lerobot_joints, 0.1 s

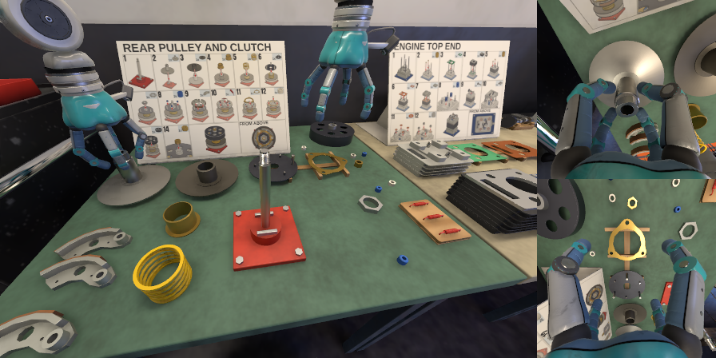R joints 97 48 -103 82 -72 68 93, 533 -215 154, 0 0 -100, -70 72 0, 118, tips 0 -66 123, 65 0 123, 0 65 123, -65 0 123. L joints 96 44 -117 81 -67 54 -17, 525 233 75, -1 0 -100, 49 -87 0, 43, tips 0 28 123, 28 0 123, 0 -28 123, -28 0 123. Torso joints 464. Base. Head -9 38. Camera 162 -14 270, 78 -13 -62, -16 -99 0
{"right_j1.pos": 97.3, "right_j2.pos": 47.8, "right_j3.pos": -102.7, "right_j4.pos": 82.0, "right_j5.pos": -72.0, "right_j6.pos": 68.2, "right_j7.pos": 93.3, "right_grip.pos": 94, "right_thumb_x.pos": 0.0, "right_thumb_y.pos": -66.1, "right_thumb_z.pos": 123.3, "right_index_x.pos": 65.5, "right_index_y.pos": 0.0, "right_index_z.pos": 123.2, "right_middle_x.pos": 0.0, "right_middle_y.pos": 65.5, "right_middle_z.pos": 123.2, "right_ring_x.pos": -65.5, "right_ring_y.pos": 0.0, "right_ring_z.pos": 123.2, "left_j1.pos": 96.5, "left_j2.pos": 43.9, "left_j3.pos": -117.3, "left_j4.pos": 80.6, "left_j5.pos": -66.6, "left_j6.pos": 53.8, "left_j7.pos": -16.6, "left_grip.pos": 34, "left_thumb_x.pos": 0.0, "left_thumb_y.pos": 28.1, "left_thumb_z.pos": 123.1, "left_index_x.pos": 28.3, "left_index_y.pos": 0.0, "left_index_z.pos": 123.0, "left_middle_x.pos": 0.0, "left_middle_y.pos": -28.3, "left_middle_z.pos": 123.0, "left_ring_x.pos": -28.3, "left_ring_y.pos": 0.0, "left_ring_z.pos": 123.0, "t1.pos": 464.2, "forward.pos": 0.0, "left.pos": 0.0, "turn_left.pos": 0.0, "pan.pos": -9.3, "tilt.pos": 38.0}

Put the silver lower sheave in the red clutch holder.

{"right_j1.pos": 97.3, "right_j2.pos": 47.8, "right_j3.pos": -102.7, "right_j4.pos": 82.0, "right_j5.pos": -72.0, "right_j6.pos": 68.2, "right_j7.pos": 93.3, "right_grip.pos": 94, "right_thumb_x.pos": 0.0, "right_thumb_y.pos": -66.0, "right_thumb_z.pos": 123.3, "right_index_x.pos": 65.8, "right_index_y.pos": 0.0, "right_index_z.pos": 123.1, "right_middle_x.pos": 0.0, "right_middle_y.pos": 65.9, "right_middle_z.pos": 123.1, "right_ring_x.pos": -65.8, "right_ring_y.pos": 0.0, "right_ring_z.pos": 123.1, "left_j1.pos": 96.5, "left_j2.pos": 43.9, "left_j3.pos": -117.3, "left_j4.pos": 80.6, "left_j5.pos": -66.6, "left_j6.pos": 53.8, "left_j7.pos": -16.6, "left_grip.pos": 27, "left_thumb_x.pos": 0.0, "left_thumb_y.pos": 24.0, "left_thumb_z.pos": 123.1, "left_index_x.pos": 23.8, "left_index_y.pos": 0.0, "left_index_z.pos": 122.9, "left_middle_x.pos": 0.0, "left_middle_y.pos": -23.8, "left_middle_z.pos": 122.9, "left_ring_x.pos": -23.8, "left_ring_y.pos": 0.0, "left_ring_z.pos": 122.9, "t1.pos": 464.2, "forward.pos": 0.0, "left.pos": 0.0, "turn_left.pos": 0.0, "pan.pos": -9.3, "tilt.pos": 38.0}
